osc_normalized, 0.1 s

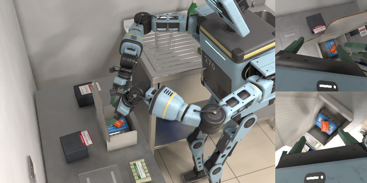R 577 -105 190, 39 31 -87, -67 -55 -50, 109. L 659 46 263, 50 -34 -79, -55 -83 1, 110. Base. Camera 952 1049 1329, -29 -69 -67, -92 38 0

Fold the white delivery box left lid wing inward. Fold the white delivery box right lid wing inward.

[0.020, -0.036, 0.048, -0.095, -0.058, 0.150, -0.99, 0.004, 0.000, -0.005, 0.000, 0.000, 0.000, -1.00, 0.000, 0.000, 0.000]
